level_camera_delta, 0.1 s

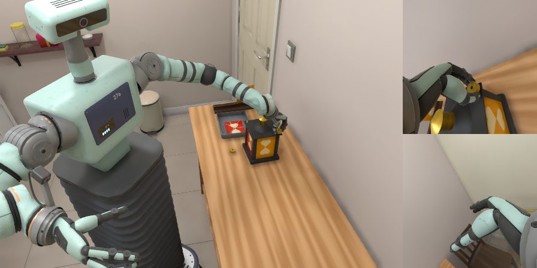R -150 426 270, 90 27 35, 36 -1 -93, 81, tips 13 -10 103, 18 89 104, 3 90 105. L 294 833 1017, -1 100 1, -81 0 -59, 21, tips 13 -23 104, 20 -57 105, 5 -56 105. Base. Camera 1008, -4 63 77, 100 6 0

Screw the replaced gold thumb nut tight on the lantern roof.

R500500500 L500500500499550500484t501484495i499509498m499508497 B500500500
